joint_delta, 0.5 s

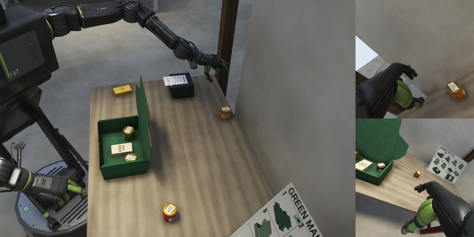R joints 96 59 -116 95 111 -29 -13, 524 -233 150, -4 19 -98, 80 60 8, 96, tips 15 -12 123, 24 105 125, 7 107 125, -10 40 66, -22 39 60. L joints 94 62 -118 69 35 -45 90, 612 594 171, 25 25 -93, -66 -66 -35, 60, tips 15 -9 124, 24 -84 125, 7 -84 125, -10 -41 66, -21 -39 60. Torso joints 446. Base. Camera 1138 -508 989, -42 62 -67, 82 57 1

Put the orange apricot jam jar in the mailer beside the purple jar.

R500500500501500500500500t500500500i500501500m500499500r500500500l500500500 L453472500400512569502501t500500500i500500500m500500500r500500500l500500500 B500500500
